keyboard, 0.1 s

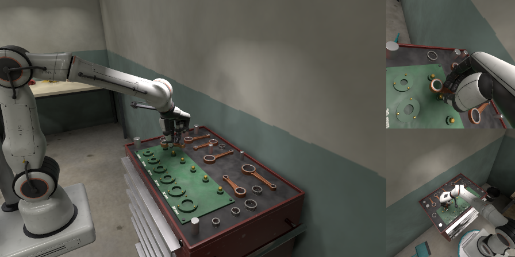R -97 487 934, 3 100 -2, 29 1 96, 11, tips 22 51 176, 34 84 178, 8 82 177, -15 61 79, -31 59 72. Base. Camera 562, -1 41 91, 100 1 0

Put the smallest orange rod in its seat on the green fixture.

> a10 w3 q6 x11
